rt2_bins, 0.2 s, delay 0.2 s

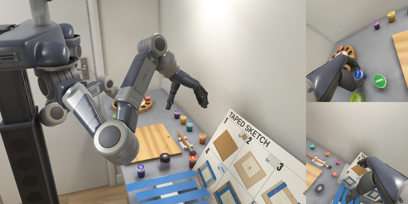R 474 -257 304, 0 0 -100, 100 -1 0, 96, tips 15 -12 123, 21 106 124, 4 106 125, -13 107 122, -28 104 102. L 336 252 40, 0 1 -100, -83 -56 -1, 31, tips 15 -23 125, 24 -69 126, 6 -70 125, -10 -40 66, -22 -39 59. Base. Camera 188 -998 673, 21 89 -41, 97 -24 -2

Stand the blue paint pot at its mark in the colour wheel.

0 128 128 128 128 128 128 0 128 128 128 128 128 128 128 128 128 128 128 128 128 128 128 128 128 128 128 128 128 226 128 130 127 128 127 128 128 131 128 128 128 128 128 128 128 128 128 128
